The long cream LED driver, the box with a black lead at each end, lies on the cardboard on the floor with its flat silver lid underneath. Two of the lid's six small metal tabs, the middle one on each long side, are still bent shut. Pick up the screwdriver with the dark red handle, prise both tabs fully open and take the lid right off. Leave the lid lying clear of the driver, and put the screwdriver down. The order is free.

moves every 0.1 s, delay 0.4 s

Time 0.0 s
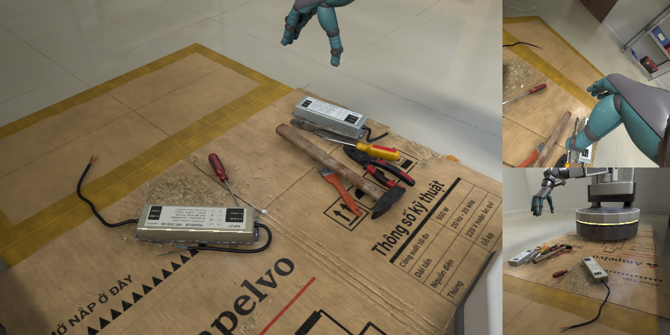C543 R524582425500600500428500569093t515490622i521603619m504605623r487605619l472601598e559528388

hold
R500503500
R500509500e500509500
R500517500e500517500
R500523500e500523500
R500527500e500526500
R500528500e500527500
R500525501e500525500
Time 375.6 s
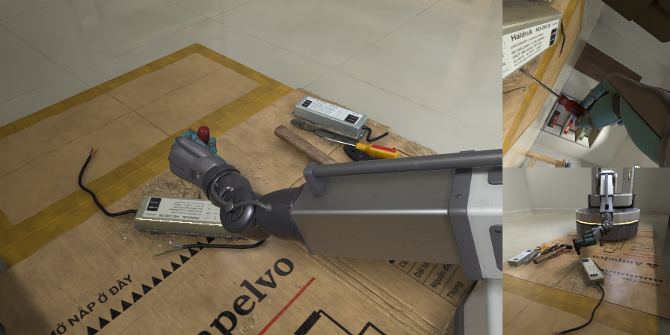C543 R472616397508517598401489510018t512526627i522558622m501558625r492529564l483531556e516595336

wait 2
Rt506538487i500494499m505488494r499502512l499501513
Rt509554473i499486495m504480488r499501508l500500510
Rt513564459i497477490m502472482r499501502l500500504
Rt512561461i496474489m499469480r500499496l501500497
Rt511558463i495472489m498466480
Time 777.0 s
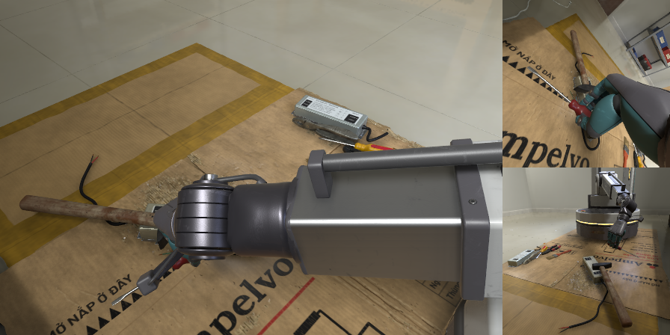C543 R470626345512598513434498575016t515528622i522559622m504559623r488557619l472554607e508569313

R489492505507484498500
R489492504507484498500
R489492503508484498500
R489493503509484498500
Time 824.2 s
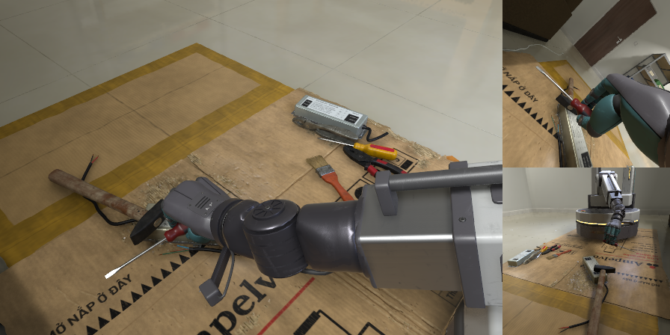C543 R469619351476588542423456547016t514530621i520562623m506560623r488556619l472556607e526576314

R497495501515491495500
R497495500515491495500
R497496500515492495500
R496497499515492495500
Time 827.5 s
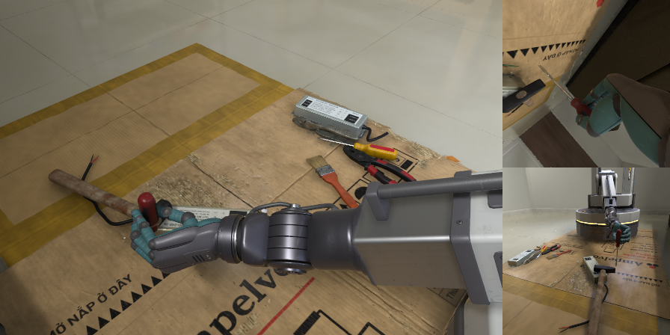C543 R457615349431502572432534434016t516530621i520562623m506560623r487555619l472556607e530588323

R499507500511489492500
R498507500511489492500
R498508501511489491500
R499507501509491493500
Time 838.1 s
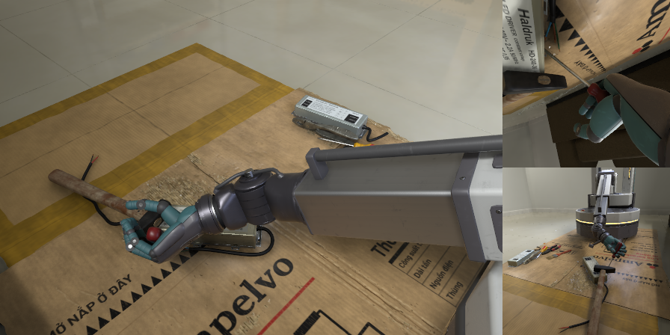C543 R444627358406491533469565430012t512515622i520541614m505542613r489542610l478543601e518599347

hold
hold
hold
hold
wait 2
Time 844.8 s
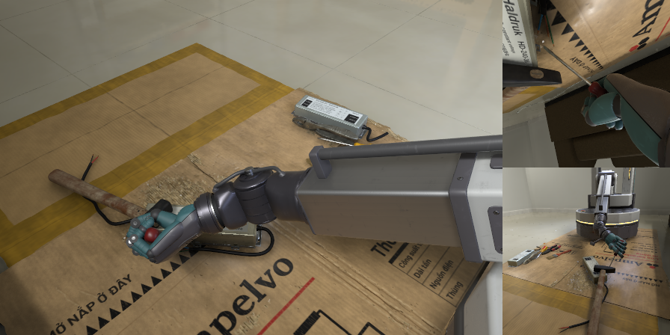C543 R444624355406491533469565430000t521561602i521543582m505529574r491526569l481526562e518596345

Rl503507502
hold
Rl503501501
Rl502496499
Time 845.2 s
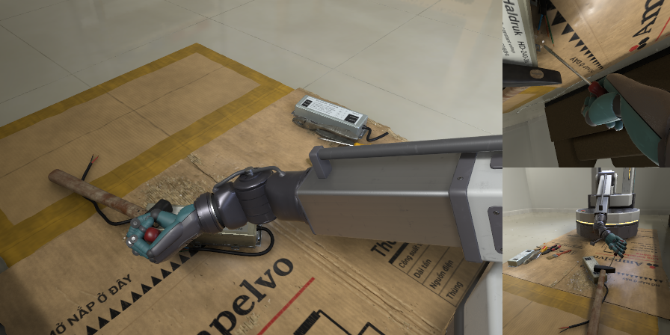C543 R444624355406491533469565430000t521561602i521543582m505529574r491526569l481529564e518596345

Rl502494498
Rl502494498
Rl501494497
R504494498l499496496
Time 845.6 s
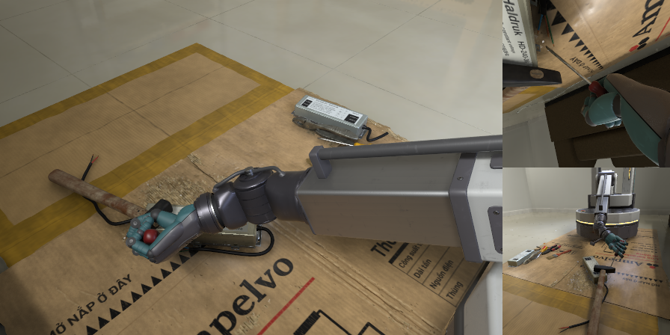C543 R444624355406491533469565430000t521561602i521543582m505529574r492527570l481532566e518596345

R508487495l498500496
R512482492l500504500
R513480491i498493499l502505502
R514479494499500500500l503504503
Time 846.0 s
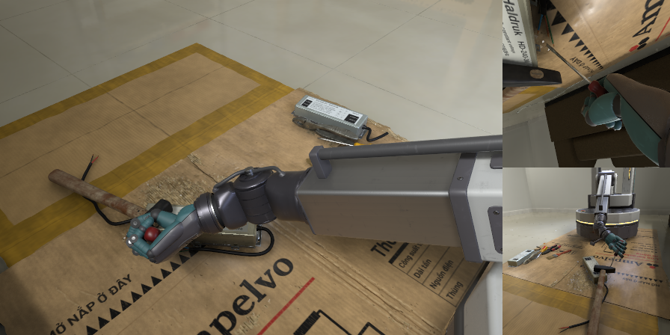C543 R444624355406491533469565430000t521561602i521543582m505529574r492526569l481525564e519595344

R514479500497500500500i498493498
R514482509494500499500i499493498
R513487518491501499500
R512492524490502499500
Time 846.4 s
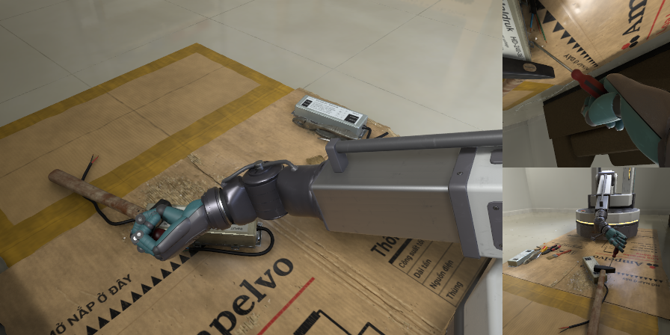C543 R449616352406491533469565430000t521561602i521543582m505529574r491526569l481528563e524587341

R511493525489502499500
R510494526490501499500
R510495526490501500500
R509496526490502500500
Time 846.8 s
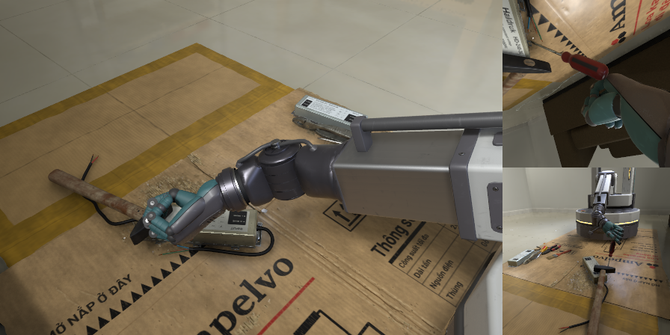C543 R455610357406496535469558425000t521561602i521543582m505529574r492526570l482529563e529582347

R508497527490502499500
R505498529490502499500
R503500529490502499500
R501501530489501499500
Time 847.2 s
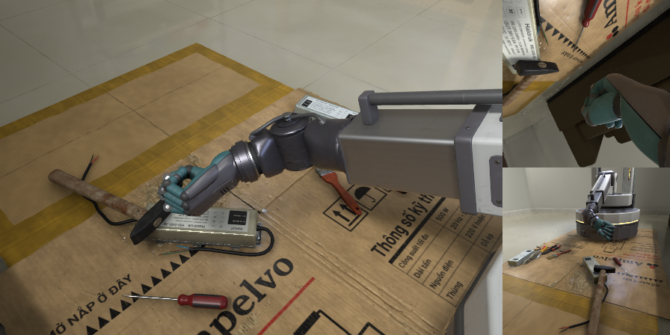C543 R460608367407502537468547417000t521561602i521543582m505529574r492526570l482529563e532580357

R500503531490501499500
R499504531490502499500
R499504531490502499500
R499505530490502499500
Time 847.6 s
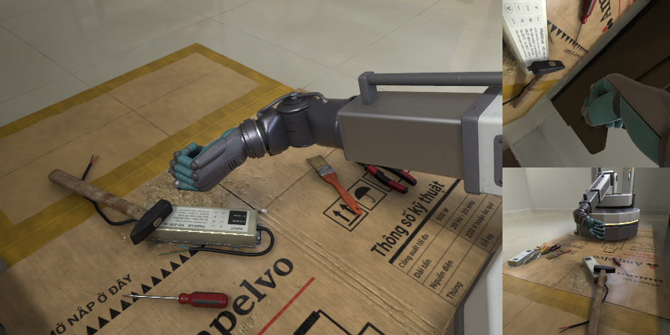C543 R462607379408509538467535412000t521561602i521543582m505529574r492526570l482529563e533580369

R500506530490502499500
R500510523492501500500
R500514514495501500500
R499517505
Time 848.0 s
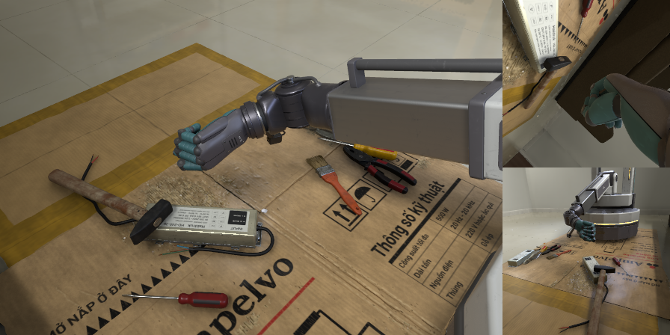C543 R462609392409516538465522409000t521561602i521543582m505529574r492526570l482529563e532583382

R500518501
R500518499
R500516499
R500510499
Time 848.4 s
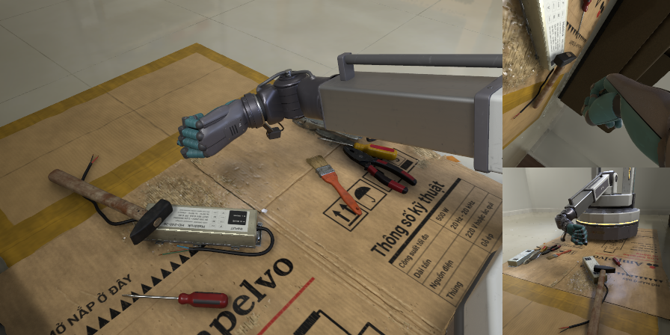C543 R462614400410520538464513408000t521561602i521543582m505529574r492526570l482529563e531588389

R500504500
R500501500
hold
hold
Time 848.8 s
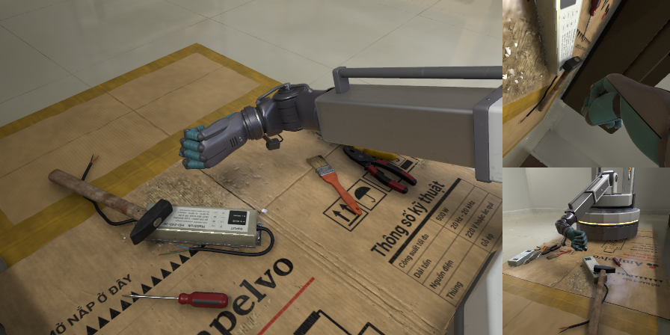C543 R462621400410520538464513408000t521561602i521543582m505529574r492526570l482529563e531594389

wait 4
Rt504516486i499494495l501500501
Rt507520483i499498504m500501503
Rt513523488i502520529m500509524r499502511l500501502
Rt522528486i505565531m499553549r497526540l497509521
Rt526533480i508589512m499597535r492577545l487540539
Rt520534473i507584494m499604504r492605516l479578524
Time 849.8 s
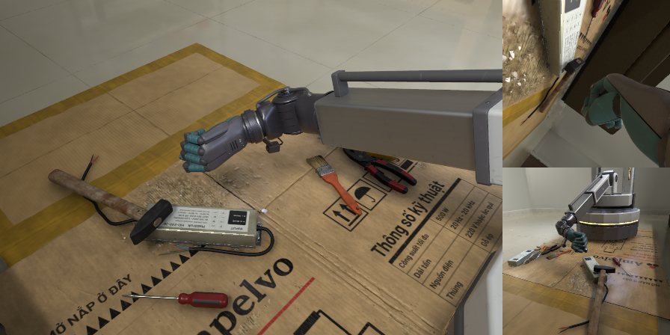C543 R462621400410520538464513408000t521561602i521544582m505529575r492526570l482528564e531594389

Rt515520480i501542478m500574477r494590485l480578500
Rt507512484i498512489l487553482
Rt502507490i498499500m500509491l496520485
Rt502500499i498484512m500492506r500499500l499505495
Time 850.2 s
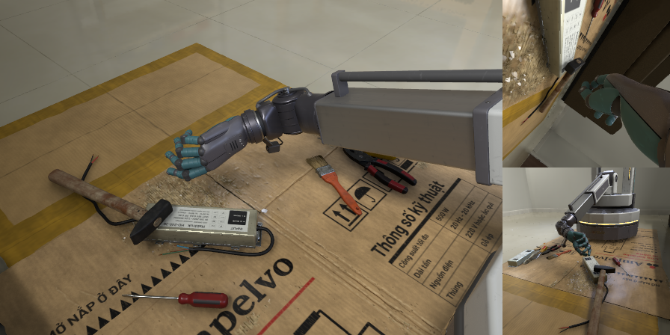C543 R462621400410520538464513408015t549591588i528627605m504615621r485593619l470564602e531594389

Rt505495504i498469515m500471516r502482513l503493505
Rt503495505i498462511m500457514r503463517l505479512
Rt504496503i498468504m500459507r503457512l508467511
Rt505496501i499480501m500473501r502466504l506471506
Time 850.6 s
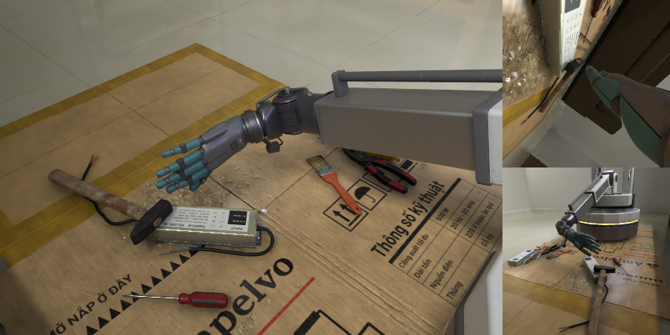C543 R462621400410520538464513408021t557604573i526634598m504645602r483640595l458617585e531594389

Ri499490500
Rt503497501m500494500r500492499l501493500
Rt501499502i500496499m500495499r500494499l501493499
R500498496i499486498m500484497r501485497l503486497
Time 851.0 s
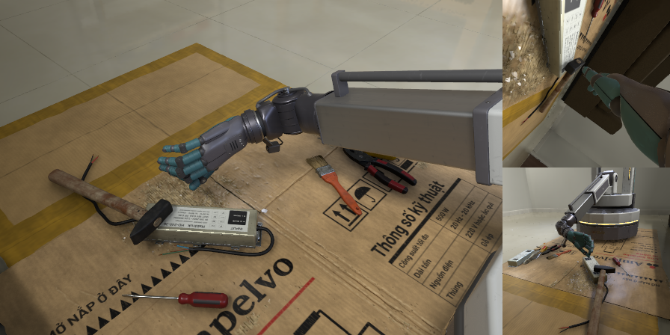C543 R462621400410520538464513408000t562598578i524593610m504598616r486595612l466586597e531594389

R499495490i499485497m500483497r501484497l502485497
R499493486t499500500i499485497m500484496r501484496l502488497
R499492485i499486495m501485494r501485495l502488496
R499492485i500487494m501486493r501486493l502489495
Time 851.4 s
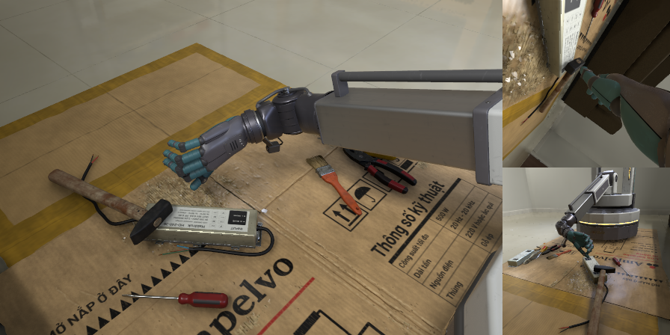C543 R462621399410520538464513408000t565596580i523585609m504589615r486583610l468574596e531593389

R499492485i500487493m500486492r501487492l501489494
R499493485i500488492m500487491r501488491l501490493
R498493485i499489491m500487490r501488490l501491492
R499493486i499488490m500487489r500487489l501491491
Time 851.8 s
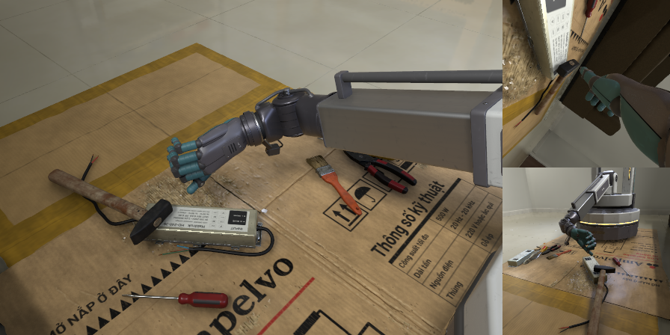C543 R461618394410520538464513408000t564596580i522566604m505568609r488563604l470558591e531590383

R499494487i500488489m500487487r501487488l501490490
R499496491i500488487m500487486r500488486l501490489
Ri500497497m500497497r500498498l500497497
Rt499500500i500501500m500501500r500501500
